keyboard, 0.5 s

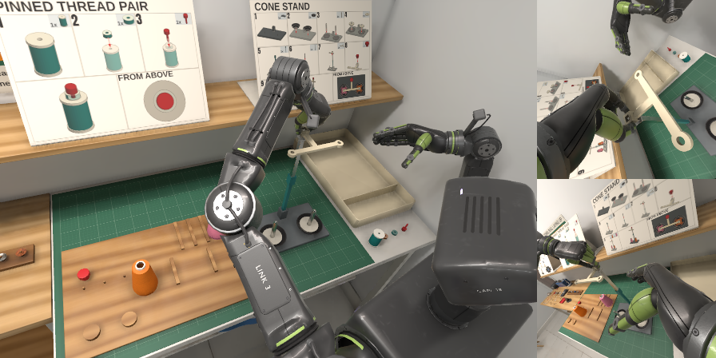R 396 499 657, -83 42 -38, -42 0 91, 96, tips 15 -12 123, 21 106 124, 4 106 125, -13 107 122, -28 104 102. L 165 491 693, -11 95 29, -91 2 -41, 8, tips 15 -30 124, 15 -61 125, 7 -45 62, -10 -43 56, -22 -41 51. Base. Camera 1681, 10 70 71, 99 -14 0

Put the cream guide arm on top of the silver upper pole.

L> d1 f11 w1 x8
